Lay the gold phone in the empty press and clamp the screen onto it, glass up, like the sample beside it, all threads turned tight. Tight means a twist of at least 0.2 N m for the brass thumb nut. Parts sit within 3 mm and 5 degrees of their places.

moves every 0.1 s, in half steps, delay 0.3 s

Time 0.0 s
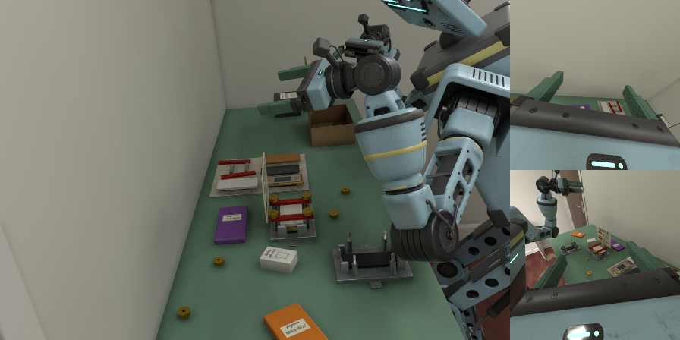C525 R561590606447516416415489551110e613653664 L500568484412518544539473588110e564630437

hold
R504500521503510493500
R509500554510524482500
R513504584515538470500
R517514601519548460500
R519524606523554458500e543430577
R519532606524556456500e543430567
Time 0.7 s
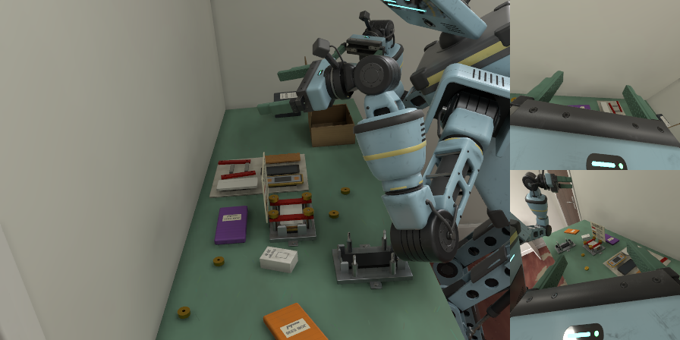C525 R563590613440525424421494561110e615650669 L500568484412518544539473588110e564630437

R521542603524556456500e562424568
R523548597523554458500e589418571
R521550581517546466500e590426554
R516546559513532475500e572450536
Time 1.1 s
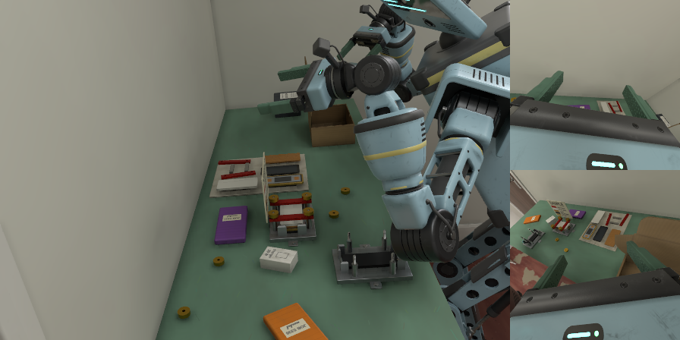C525 R567597638429560463455503589110e629631689 L500568484412518544539473588110e564630437

R508534532506518485500e541472516
R503514512
R501502503501500498500
hold
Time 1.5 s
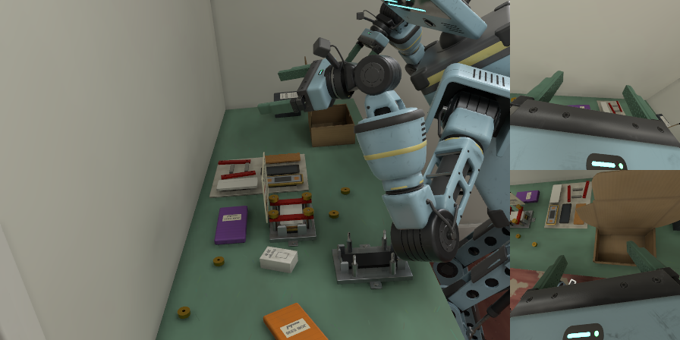C525 R571606651436576486479500598110e642621696 L500568484412518544539473588110e564630437

hold
B500501501
B499504502
B498507504
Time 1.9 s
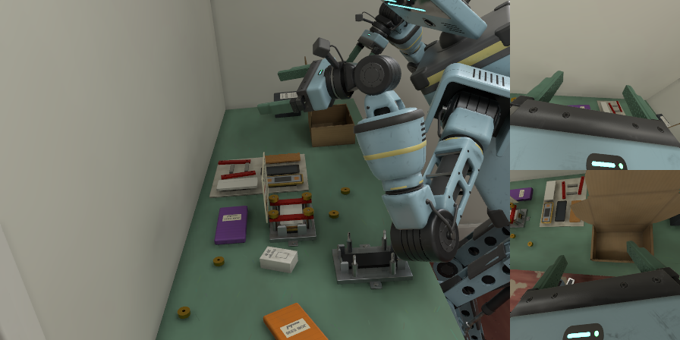C525 R571607652437577487480500598110e644619697 L500568484412518544539473588110e564630437

B497511507
B496515510
B495519511
B494522513
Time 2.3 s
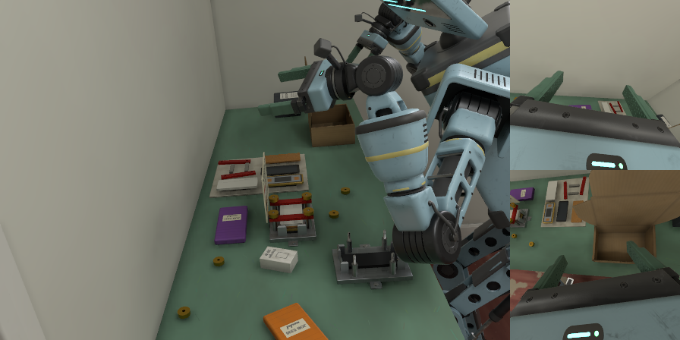C525 R570607649437577486479500598110e643619696 L500568481412518543538473588110e565630435

B494525515
B493528517
B492530518
B491532520
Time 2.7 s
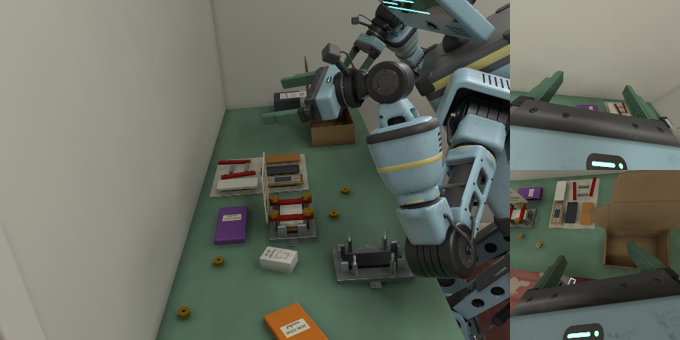C525 R565607638438577484475500597110e637619687 L502568467410518540535473590110e568630424

B491534521
B490536522
B490537523
B490538524
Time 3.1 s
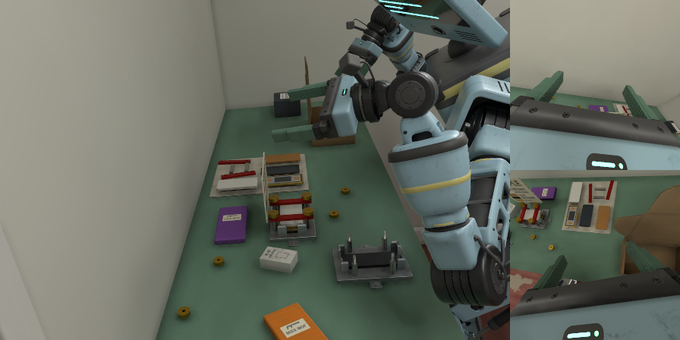C525 R558607616439577480469500595110e626619669 L505568442408518534529473592110e575630402

B490538524
B489539524
B489539523
B490538523
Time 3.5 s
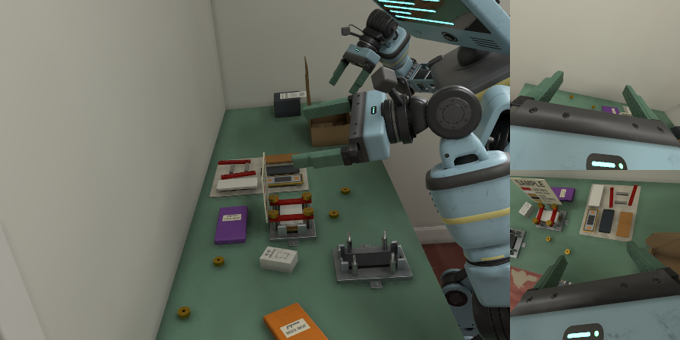C525 R551607593441577476462500593110e615619650 L511568415406518528522473594110e583630380

B490537523
B490536522
B491534521
B492532520
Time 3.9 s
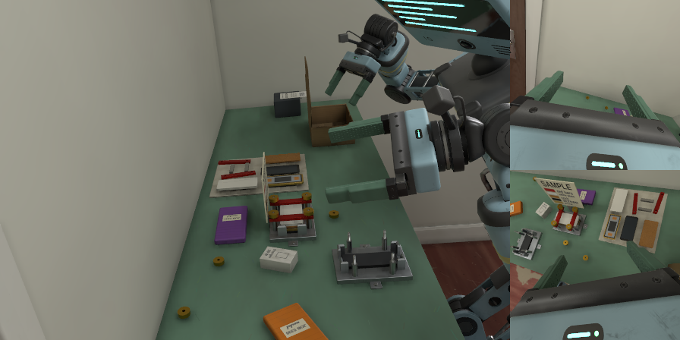C525 R547607571442577472457500590110e608619636 L518568391404518522517473595110e591630364

B492530519
B492528517
B493525515
B494522513
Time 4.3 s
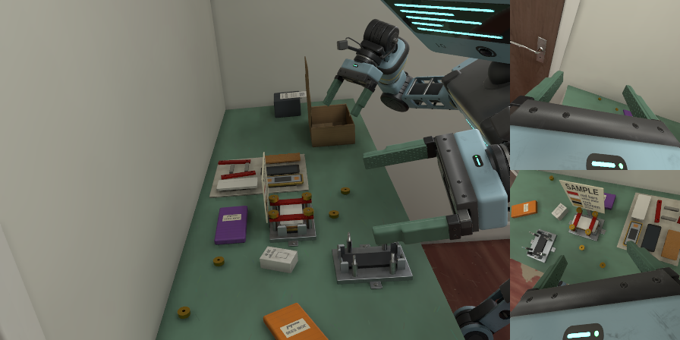C525 R544607550444577469451500587110e601619617 L526568368403518516511473596110e601630345

B495519512
B497515510
B498511507
B498508504
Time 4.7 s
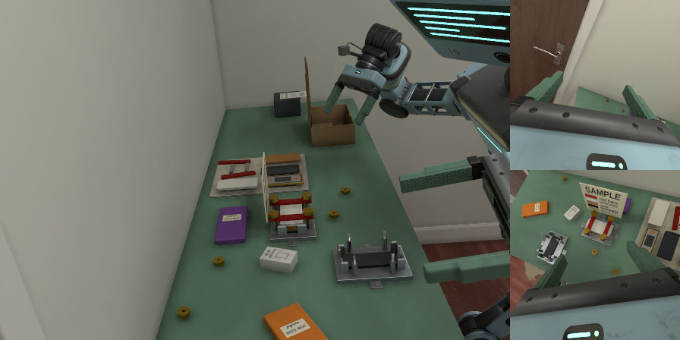C525 R543607535445577466447500585110e596619604 L533568352402518512506473596110e609630332

B498505502
hold
hold
hold
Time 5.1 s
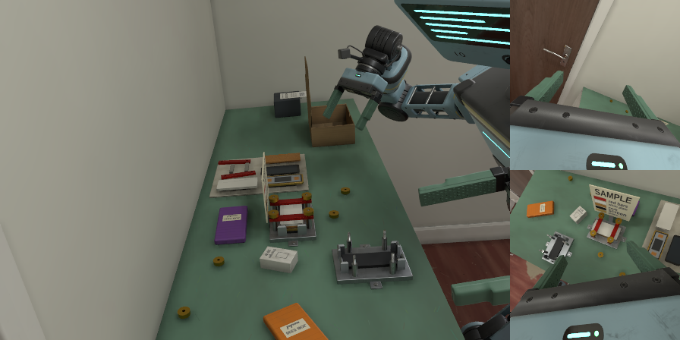C525 R542607528446577465446500584110e594619597 L536568346402518510504473596110e613630326

hold
hold
hold
hold
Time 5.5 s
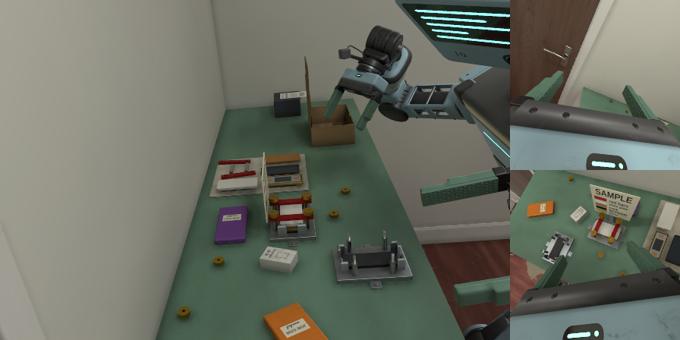C525 R542607528446577465446500584110e594619597 L536568346402518510504473596110e614630325

R477500527500506500460e524484519
R452504555500512500500e538480528
R435516579500520500500
R427532588500526500500
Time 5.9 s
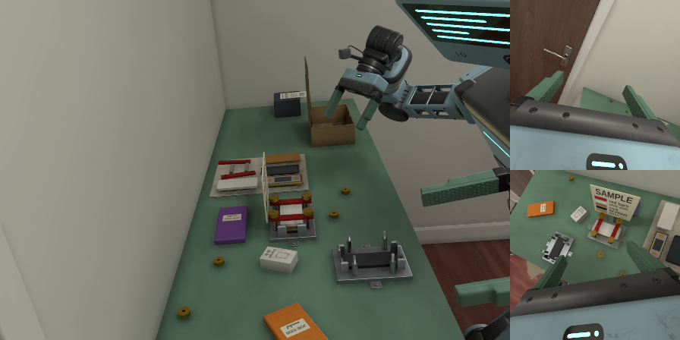C525 R542607528446577465446500584110e594619596 L536568346402518510504473596110e614630325

R424546589500528500500
R427558588500530500500
R432570582502532501500
R436578577502532501500
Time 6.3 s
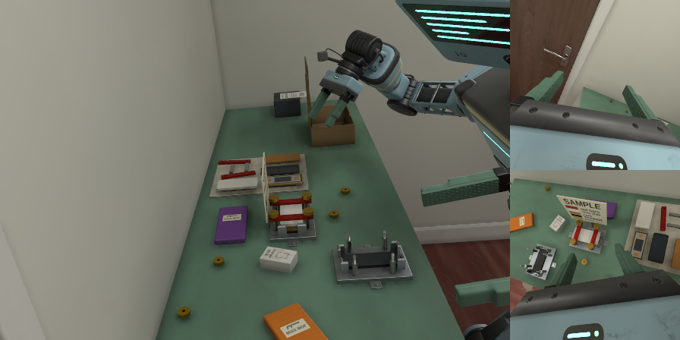C525 R527612545442577474460501592070e602618601 L537568346402518510504473596110e614630325

R443588571501532503500
R447596566499530502500
R456600555500528500500
R464598543500524500500
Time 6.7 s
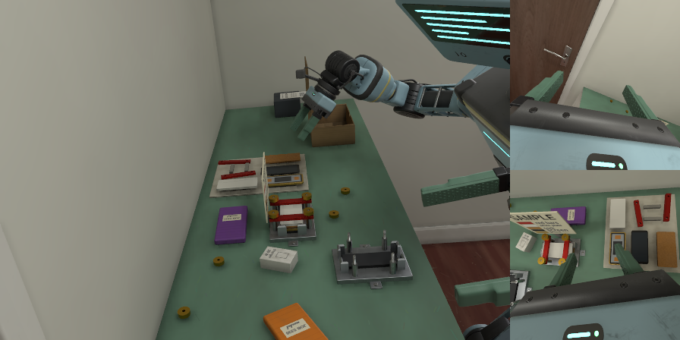C525 R513627563437577488482500598070e606622602 L537568346402518510504473596110e614630325

R476582529502518501500
R487558516502512501500
R495530507
hold
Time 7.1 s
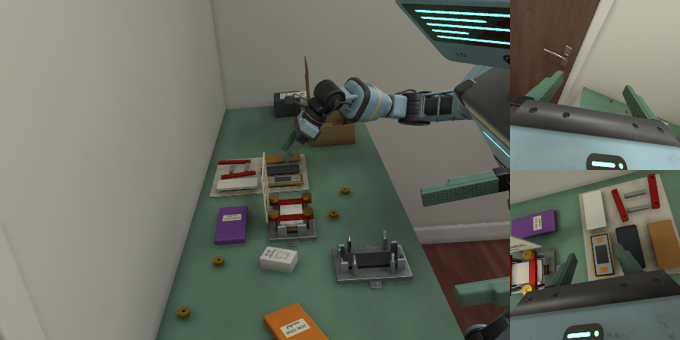C525 R504650574436577501502500600070e608630600 L536568346402518510504473596110e614630325

hold
hold
R496516500
R492532499498500499500
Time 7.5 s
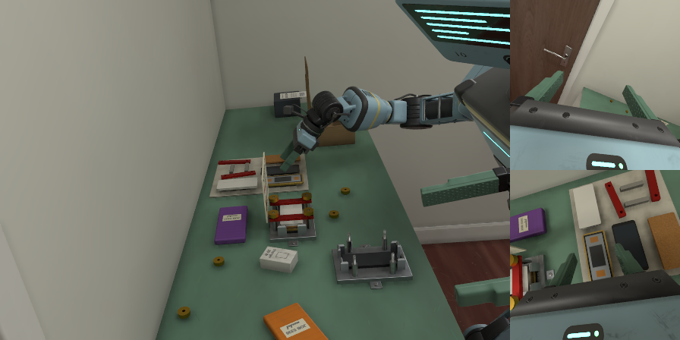C525 R504654575436577503504500600070e609631599 L537568346402518510504473596110e614630325

R490538498498498499500
R489534500
R487536501
R483536499
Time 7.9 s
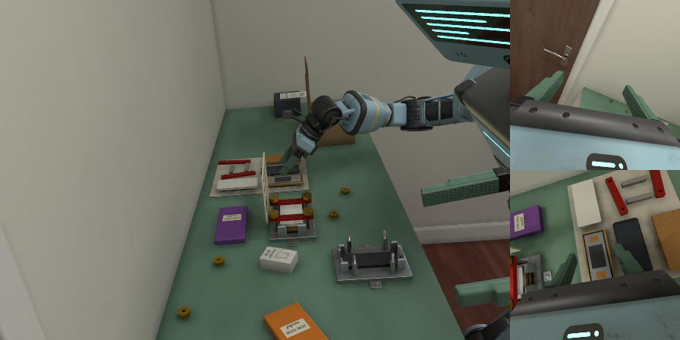C525 R503658575436577502504501600070e609633599 L537568346402518510504473596110e614630325

R485526500
R491512500500500500484
hold
R500500500
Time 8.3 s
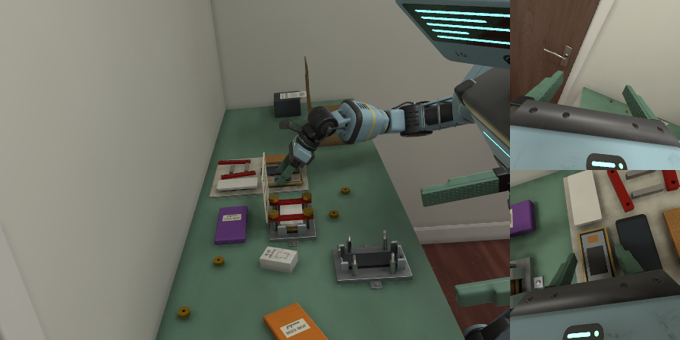C525 R500665575436577501503501600070e607636597 L537568346402518510504473596110e614630325

hold
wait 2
R500470500
R502442494
R512422472
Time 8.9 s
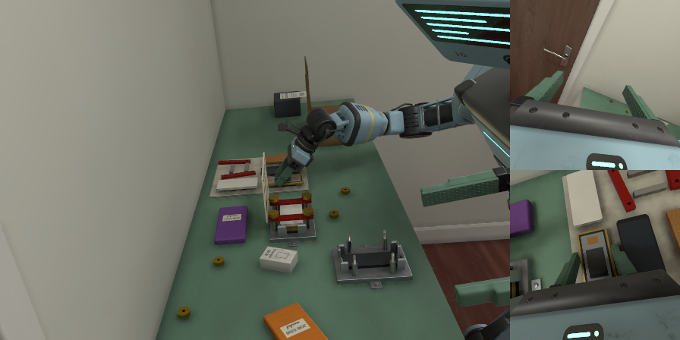C525 R499666575436577501503501600057e607637596 L537568346402518510504473596110e614630325

R525424443
R535436415
R542454394
R547468383
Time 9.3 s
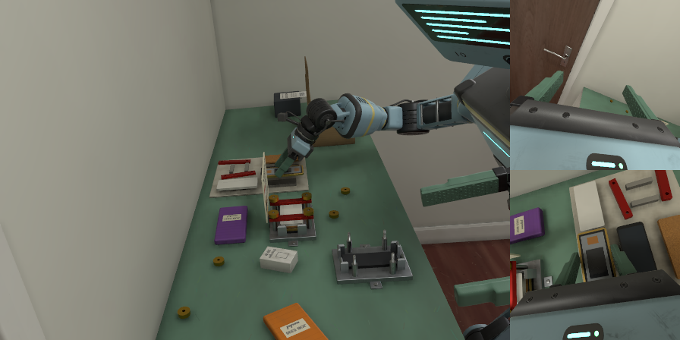C525 R500656573436577502503501600057e605634597 L536568346402518510504473596110e614630325

R547474381
R547482381
R548484379
R548488379500500500500e437490455
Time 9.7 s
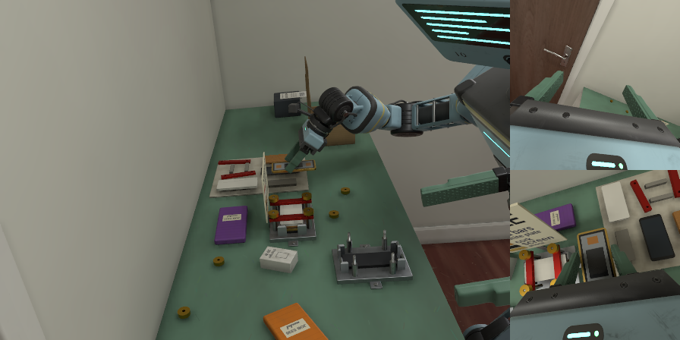C525 R508645552436577502503500600057e599634593 L536568346402518510504473596110e614630325

R548490379e431460463
R549492382500500500500e425446457
R548496379e421442442
R548500379e420438428
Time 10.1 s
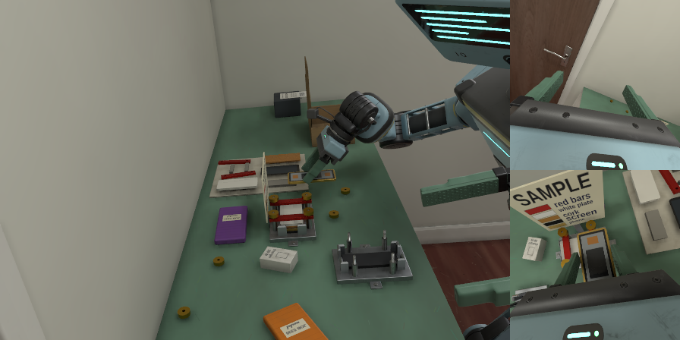C525 R519641526436577502503500600057e587637583 L536568346402518509504473596110e614630325

R548502379e422432414
R550504380500500500500e427426396
R549508382e437424390
R543522390e453432392
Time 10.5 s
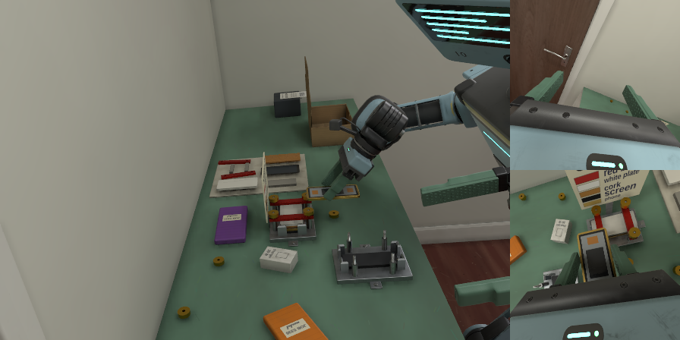C525 R529640500436577502503500600057e570624571 L536568346402518509504473596110e614630325

R536536407498500499500e470446404
R522548444e485458439
R508550482e495470476
R500532500498500499500e499484497
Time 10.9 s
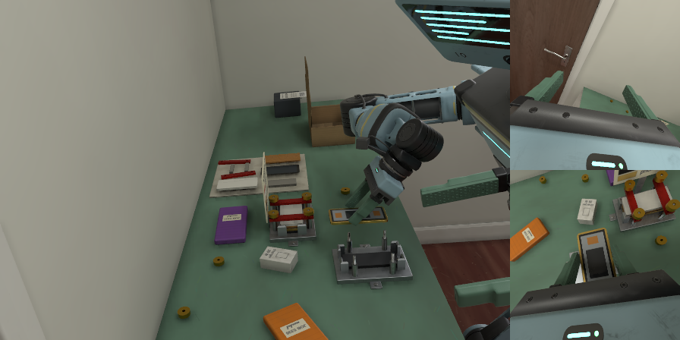C525 R539643475436576503503499600057e556609548 L537568345402518509504473596110e614630325

hold
hold
hold
R506500502500496500500e501490503
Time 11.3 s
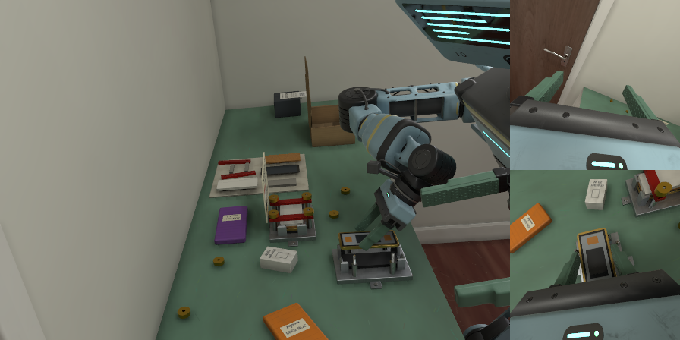C525 R542652468436577503504500600057e554602540 L536568346402518510504473596110e614630325

R511502505500492500500e501480507
R514502504500490500500e502482512
R512504503501490498500e502486512
R506516502e501496503
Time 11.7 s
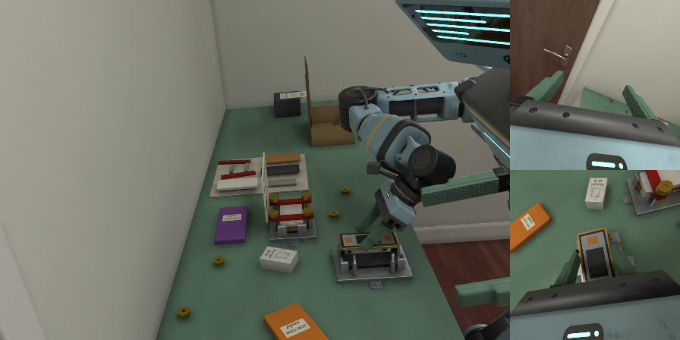C525 R543653468436577502503500600057e554601540 L536568346402518510504473596110e614630325

R502528501e499510497
R500524500e500510496
R500518500e500510500
R500518500
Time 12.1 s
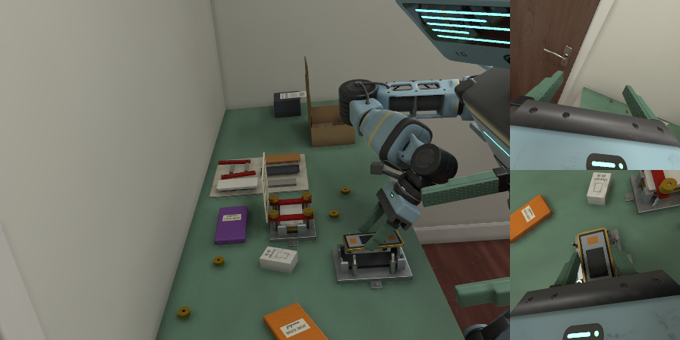C525 R545655469437577498497500600057e554599542 L537568346402518510504473596110e614630325

R500522500
R500518500
R500516500
R500518500
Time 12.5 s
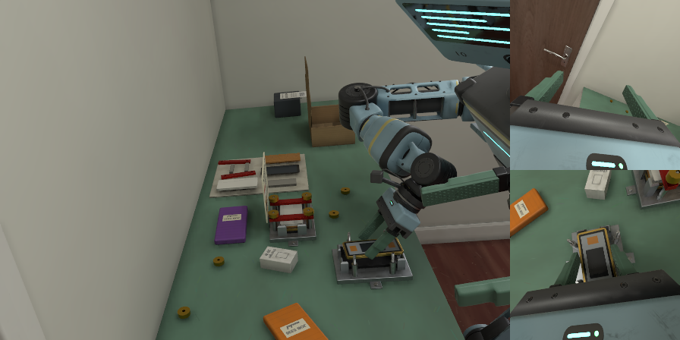C525 R545659469437577498497500600057e554601542 L537568346402518510504473596110e614630325

R498516499
R498504499
hold
hold
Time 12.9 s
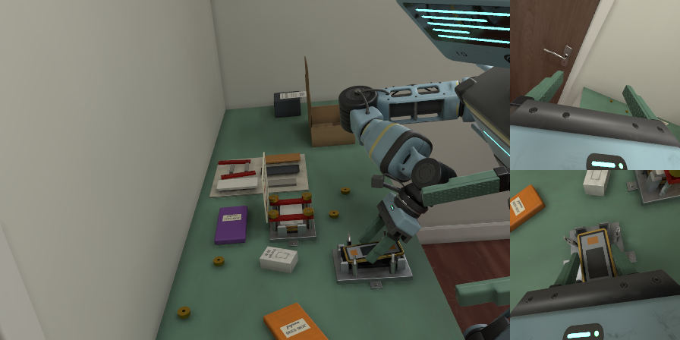C525 R545662469437577498497500600058e554603541 L537568346402518510504473596110e614630325

hold
R498502499499500502510
R498502499499500502506
R500500500
hold
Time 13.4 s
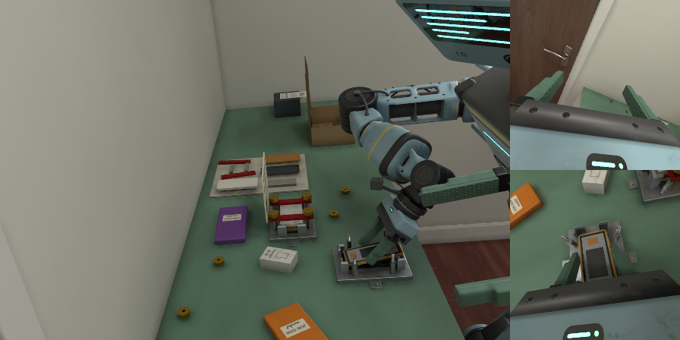C525 R545663469437577498497500600057e554604541 L537568346402518510504473596110e614630325

hold
R500500500
hold
hold
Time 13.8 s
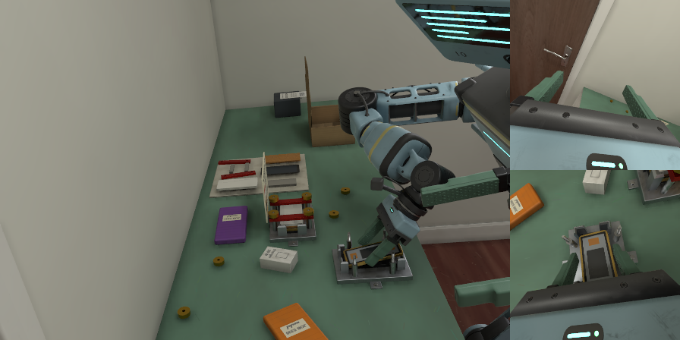C525 R545663469436577498497500600063e554604541 L537568346402518510504473596110e614630325

R500502500501500487500
R502504501501500477500
R502502501501500477500
R501502503502500481490
R500500500501500487500
hold
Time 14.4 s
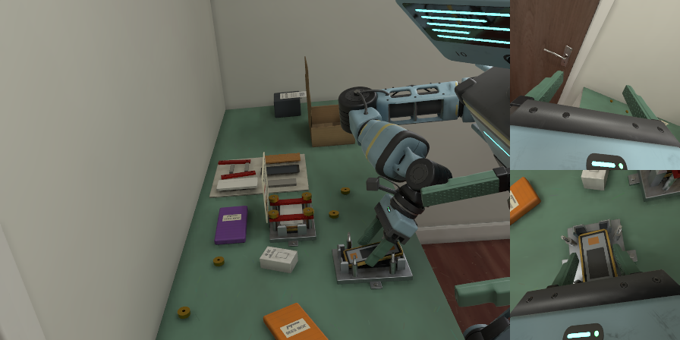C525 R545663469443582498497500600063e554604543 L537568346402518510504473596110e614630325

hold
hold
hold
R500494500500502504500
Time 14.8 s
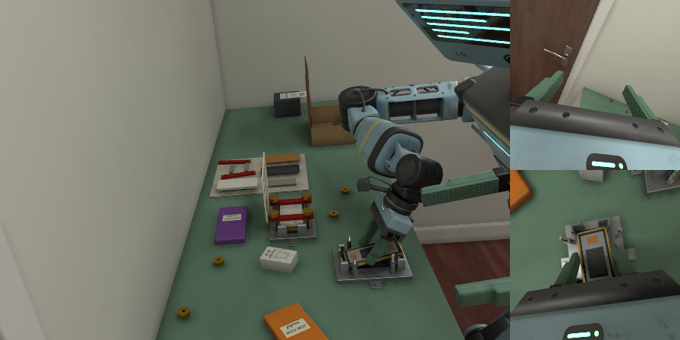C525 R545663469451587499497499600057e555604544 L537568346402518510504473596110e614630325

R498486499500502511500e498486490
R496480500498504514500
R494478499497506516500
R494482498497506516500
R496488498500506515500
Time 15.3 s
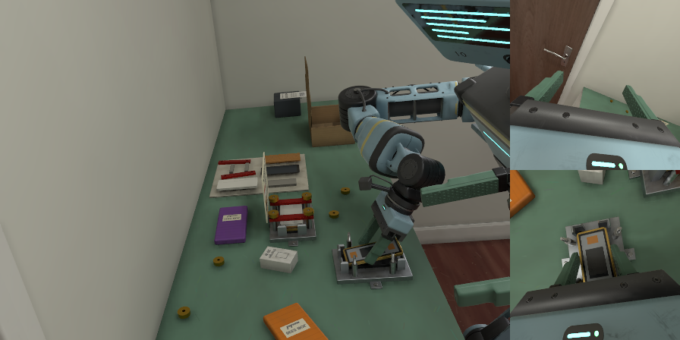C525 R545662469448585500498499600057e554602543 L536568346402518510504473596110e614630325

R498492499
R500496500
hold
hold
